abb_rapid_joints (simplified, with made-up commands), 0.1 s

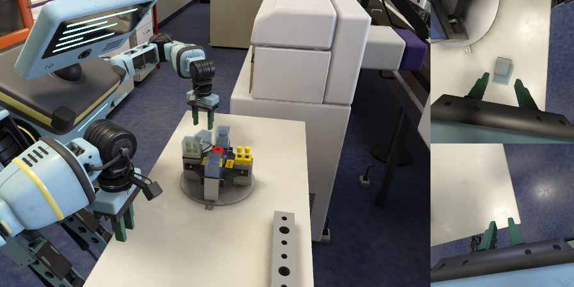R joints 139 70 -91 126 108 -101 62, 381 -315 194, 0 0 -100, -6 -100 0, 25. L joints 133 74 -103 126 95 -89 -62, 401 340 101, 1 -1 -100, -92 40 -1, 55. Torso joints 399. Base. Camera 657 -808 727, -15 84 -52, 98 19 1
T_ROB_R: MoveAbsJ [138.8,69.9,-90.5,126.1,107.7,-101.1,61.7], v10, fine, tool0;
T_ROB_R: g_MoveTo 25.1;
T_ROB_L: MoveAbsJ [133.5,73.6,-102.7,125.5,95.1,-88.8,-62.1], v10, fine, tool0;
T_ROB_L: g_MoveTo 55.2;
Set_torso [399.1];
Set_base [0.0,0.0,0.0];

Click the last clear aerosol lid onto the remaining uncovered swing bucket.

T_ROB_L: MoveAbsJ [132.2,73.7,-103.3,125.7,93.6,-87.8,-62.1], v100, fine, tool0;
Set_base [0.1,0.2,0.0];
